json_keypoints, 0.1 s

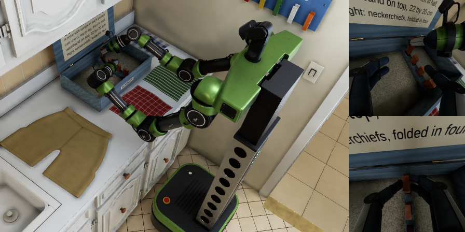R 837 -4 124, 67 2 -74, 5 -100 1, 9, tips 0 -14 145, 12 12 146, -12 12 146. L 728 100 163, 67 -53 -52, -47 -85 26, 74, tips 0 46 146, 12 -45 147, -12 -45 146. Base. Camera -259 1169 1539, 28 -58 -77, -79 -59 15
{"right": {"points": [755.6, -7.4, 212.6, 835.9, 9.9, 123.9, 837.2, -18.7, 124.2], "thumb": [0.0, -13.9, 144.5], "index": [11.5, 12.0, 146.3], "middle": [-11.5, 11.6, 146.2]}, "left": {"points": [648.2, 162.9, 226.0, 706.4, 59.8, 175.2, 750.4, 139.2, 151.2], "thumb": [0.0, 46.0, 145.6], "index": [11.5, -44.8, 146.5], "middle": [-11.5, -45.0, 146.1]}, "base": [0.0, 0.0, 0.000]}

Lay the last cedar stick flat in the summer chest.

{"right": {"points": [755.6, -6.9, 208.1, 836.1, 6.0, 119.5, 837.0, -14.0, 119.7], "thumb": [0.0, -1.7, 139.5], "index": [11.5, 0.2, 141.4], "middle": [-11.5, -1.0, 140.5]}, "left": {"points": [648.1, 162.9, 226.1, 706.2, 59.6, 175.3, 750.5, 139.5, 151.2], "thumb": [0.0, 46.3, 145.6], "index": [11.5, -45.2, 146.5], "middle": [-11.5, -45.4, 146.1]}}
